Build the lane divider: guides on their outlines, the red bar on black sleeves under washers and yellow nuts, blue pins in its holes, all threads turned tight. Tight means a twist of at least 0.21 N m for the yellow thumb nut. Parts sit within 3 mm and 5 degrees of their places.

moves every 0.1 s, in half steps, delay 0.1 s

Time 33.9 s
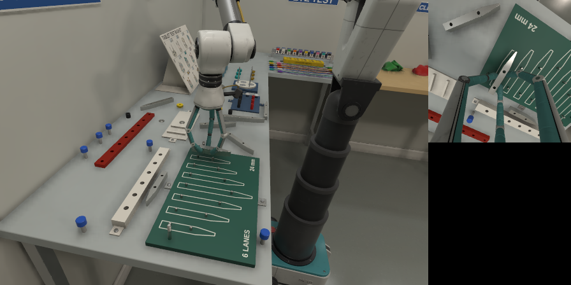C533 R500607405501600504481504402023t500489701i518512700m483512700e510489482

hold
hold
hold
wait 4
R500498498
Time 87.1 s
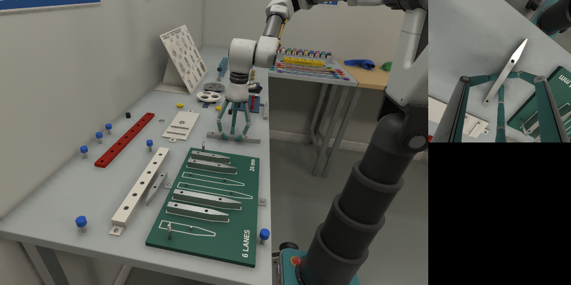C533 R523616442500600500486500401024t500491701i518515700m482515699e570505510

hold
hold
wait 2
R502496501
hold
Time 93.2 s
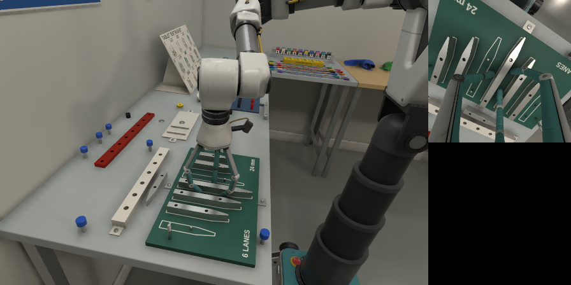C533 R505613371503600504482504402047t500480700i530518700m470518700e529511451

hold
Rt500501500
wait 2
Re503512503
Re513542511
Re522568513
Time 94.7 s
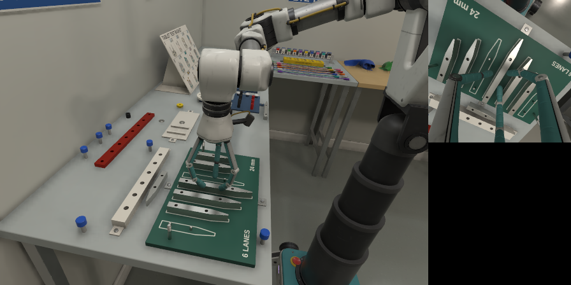C533 R505607371503600503480504402038t500475700i522513700m478513700e536530454

R531406563500530500500
R548438600500536500500
R558470624500542502500
R563488635502544501500
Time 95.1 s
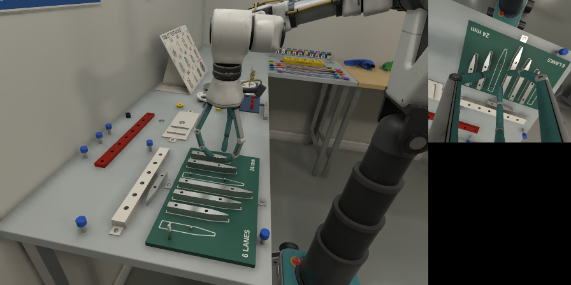C533 R510592383502600502463503407038t500475700i522513700m478513700e538525465

R565496637502544500500
R564498635502542500500e595490626
R564498635500542500500
R564500635500544502500
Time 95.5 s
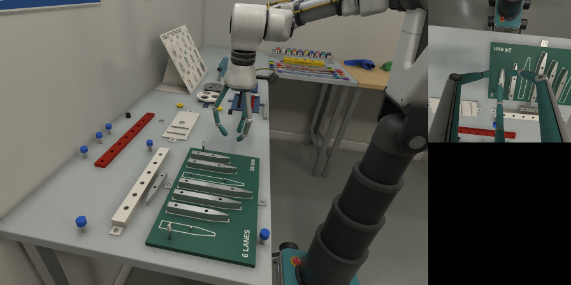C533 R521591408502600502440503420038t500475700i522513700m478513700e552525488

R564498635502544501500
R564498635502544500500
R564498633500544500500
R558498618500538500500
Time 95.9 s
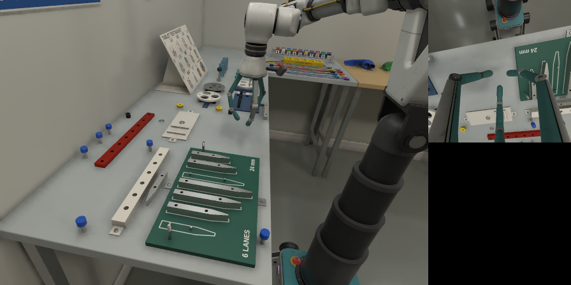C533 R532591432501600501421502439038t500475700i522513700m478513700e574521508

R539496579500526500500
R522498540502514500500
R508498517
R505498511502504500500
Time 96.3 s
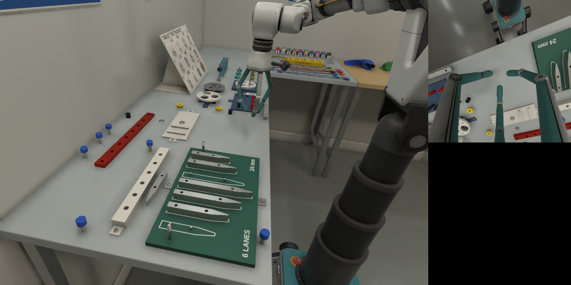C533 R539591446501600501412501452038t500475700i522513700m478513700e592515518

R507498511502504500500
R509498512500504500500
R509498512500504500500
R504496507e525518502
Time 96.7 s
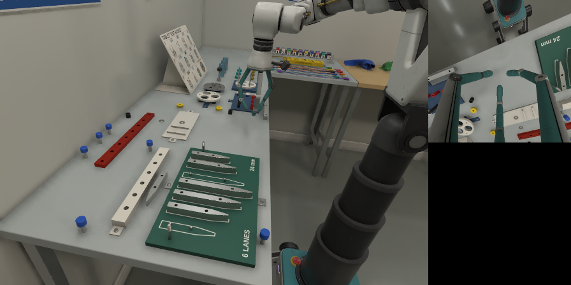C533 R540591449501600501411502454038t500475700i522513700m478513700e595515519

R500496498500500502500e526560490
R500496498500500502500e536598477
R507498511500504502500e554614469
R513500522500508500500e562608465
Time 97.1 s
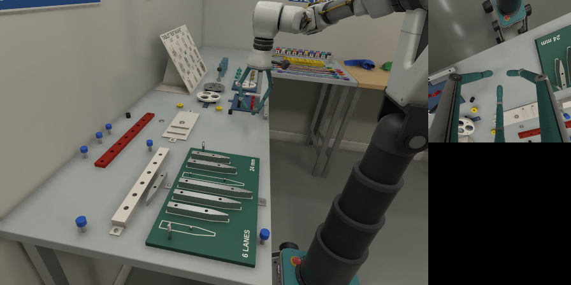C533 R539591449501600501411501455038t500475700i522513700m478513700e598523517

R513500522502508500500e553592463
R510498516502506500500e540580462
R509498514502506500500e536572461
R511500514502506500500e535560465
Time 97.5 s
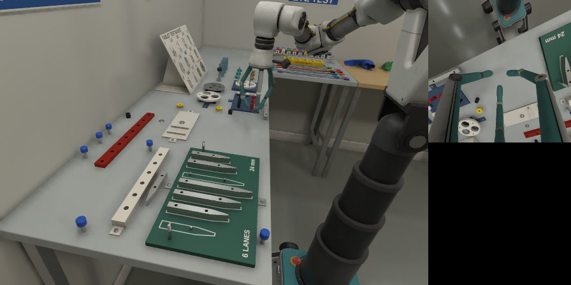C533 R541591453501600501409501458038t500475700i522513700m478513700e607541511

R511500514502506500500e531540476
R509498512502506500500e525526486
R507498513e522516491
R517498537500512500500e546512495
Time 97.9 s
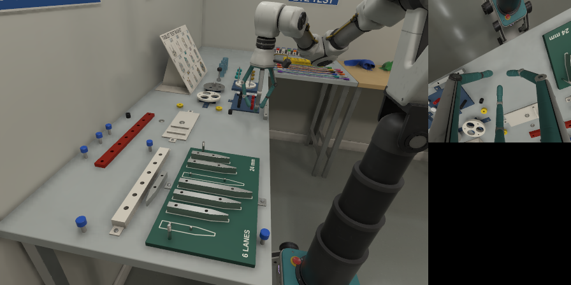C533 R543591456501600501408502462038t500475700i522513700m478513700e611550505

R537498578500526500500e588506500
R555498610500536502500e622484512
R562498625502540501500e636426544
R563498627502540501500e631394551
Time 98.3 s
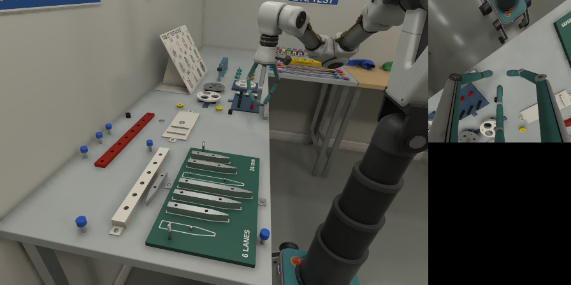C533 R549592470501600500403501477038t500475700i522513700m478513700e624551505

R559494630502540501500e620408531
R559500628500542502500e614424512
R559512628500542502500e603452492
R551534611502540500500e581484479
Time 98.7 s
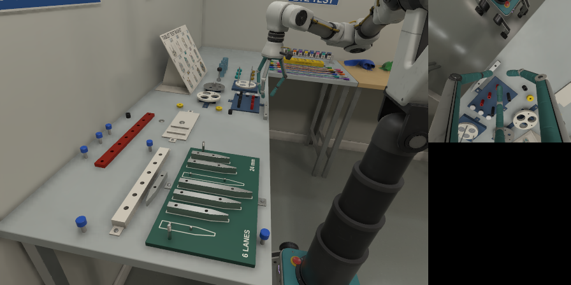C533 R559592493500600499400500502038t500475700i522513700m478513700e646536511

R536564574502530500500e551512472
R519580537502520500500
R507572511502512500500
R502550500
